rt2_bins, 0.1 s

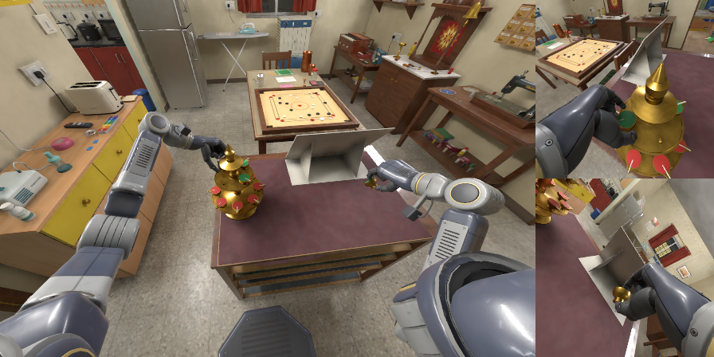R 441 -413 1063, 41 -9 -91, 85 40 34, 12, tips 15 29 125, 15 66 125, 7 45 63, -10 43 56, -22 41 51. L 609 83 1056, -33 -37 -87, -74 68 -1, 33, tips 15 -14 124, 15 -79 125, 6 -43 73, -10 -41 63, -21 -40 56. Base. Head -8 48. Camera 112 -12 1509, 66 -9 -74, -14 -99 0

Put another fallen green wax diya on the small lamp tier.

0 128 128 128 128 128 128 255 128 128 128 128 128 128 128 128 128 128 128 128 128 128 128 128 128 128 128 128 128 167 128 128 128 128 128 128 128 128 129 128 128 129 128 128 129 128 128 128 128 128
